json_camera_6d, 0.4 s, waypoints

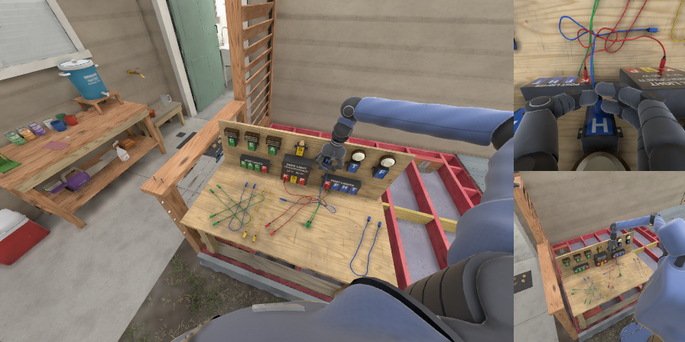R 384 -14 954, 2 65 76, -91 -31 28, 0, tips 0 -14 159, 15 3 160, -15 14 161. Camera 912, 0 -69 -72
{"arm": {"position": [0.384, -0.014, 0.954], "rotation": [-0.418, 0.692, -0.589, -0.908, -0.307, 0.285], "gripper": 0.000, "thumb": [0.000, -0.014, 0.159], "index": [0.015, 0.003, 0.160], "middle": [-0.015, 0.014, 0.161]}}

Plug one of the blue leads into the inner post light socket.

{"arm": {"position": [0.385, -0.014, 0.955], "rotation": [-0.419, 0.690, -0.590, -0.908, -0.307, 0.285], "gripper": 0.025, "thumb": [0.000, -0.025, 0.160], "index": [0.015, 0.025, 0.161], "middle": [-0.015, 0.023, 0.160]}}
